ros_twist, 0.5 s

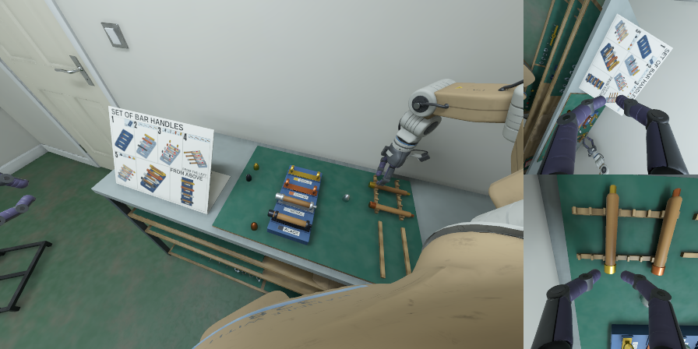R 306 -622 878, 0 1 -100, -70 72 1, 29, tips 0 -23 146, 0 23 146. L 462 271 1130, 55 -51 -67, 77 0 64, 14, tips 0 16 146, 0 -15 147. Base. Head -26 49. Camera 88 -36 1412, 59 -29 -75, -44 -90 0

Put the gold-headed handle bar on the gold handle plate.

right_twist: {linear: {x: -0.001, y: -0.003, z: -0.013}, angular: {x: 0.00, y: 0.00, z: 0.00}}
right_gripper: {position: 0.029}
right_thumb: {thumb_x: 0.000, thumb_y: 0.000, thumb_z: 0.000}
right_index: {index_x: 0.000, index_y: 0.000, index_z: 0.000}
left_twist: {linear: {x: 0.000, y: 0.001, z: 0.000}, angular: {x: 0.00, y: 0.00, z: 0.00}}
left_gripper: {position: 0.014}
left_thumb: {thumb_x: 0.000, thumb_y: 0.000, thumb_z: 0.000}
left_index: {index_x: 0.000, index_y: 0.000, index_z: 0.000}
cmd_vel: {linear: {x: 0.000, y: 0.000}, angular: {z: 0.000}}
head: {pan: 0.00, tilt: 0.00}
